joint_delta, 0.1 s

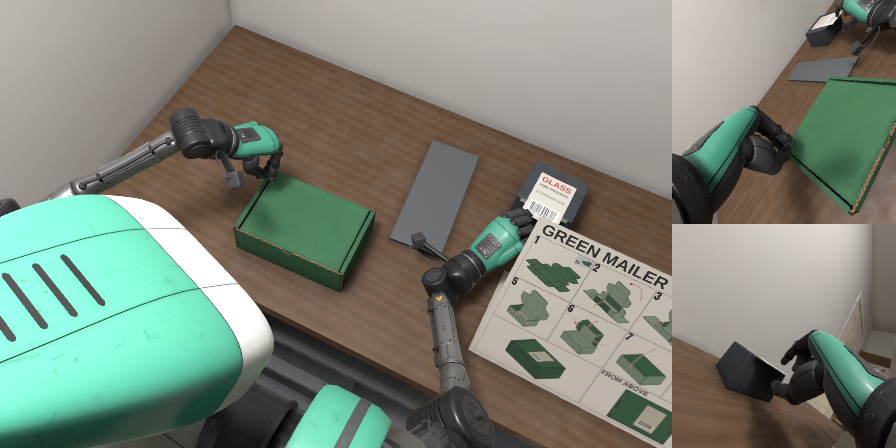R joints 40 25 -58 53 -69 -60 124, 682 -312 77, 79 -42 -46, 41 -20 89, 17, tips 15 25 124, 15 69 125, 6 43 75, -10 40 66, -22 39 59. L joints 29 43 -31 112 44 -65 12, 509 154 146, 9 -5 -99, -88 47 -10, 0, tips 15 -43 120, 25 -51 126, 5 -50 125, -10 -42 60, -22 -40 55. Torso joints 333. Base. Camera -80 -235 1124, 48 20 -85, 45 -89 5

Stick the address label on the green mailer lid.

R520483498454493514519493t500505500i500496500m500501500r500500500l500500500 L500500500499500500500500t499501501i500500500m500500500r500500500l501500500 B500500500
